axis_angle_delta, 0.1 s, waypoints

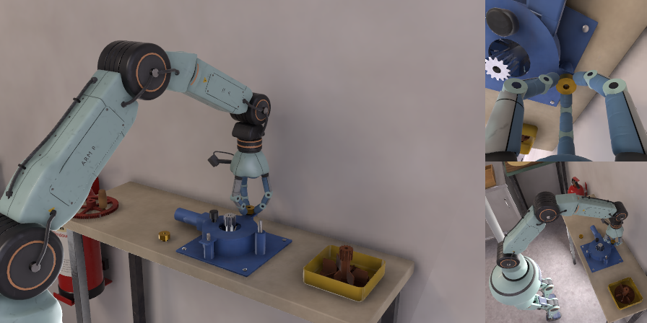R 567 -69 70, -1 0 -100, 99 -14 0, 21, tips 0 -19 146, 17 9 146, -16 9 146. Base. Camera -453 -739 606, 78 53 -32, 56 -83 0

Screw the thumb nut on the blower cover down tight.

position: 0.0 0.0 0.0; rotation: 0.00 0.00 -1.00 49.1; gripper: 0.7; thumb: 0.0 1.4 -0.7; index: -2.0 -0.8 -1.0; middle: 1.8 -1.1 -1.1
base: 0.0 0.0 0.0
